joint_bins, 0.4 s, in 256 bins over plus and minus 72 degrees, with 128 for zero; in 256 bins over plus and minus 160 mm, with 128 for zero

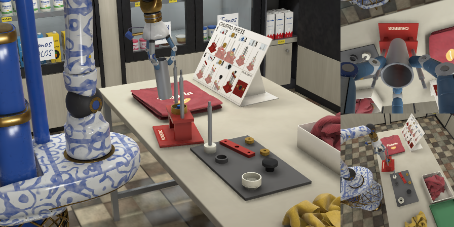R joints -26 -3 5 110 -5 69 -14, 373 173 284, 10 -3 -99, 67 74 4, 43, tips 0 -29 146, 26 15 146, -26 16 146. Torso joints 396. Camera -276 -1585 851, 33 87 -37, 93 -37 -4

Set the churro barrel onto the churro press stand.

131 137 125 124 127 120 122 51 128 128 128 128 128 128 128 128 128 128
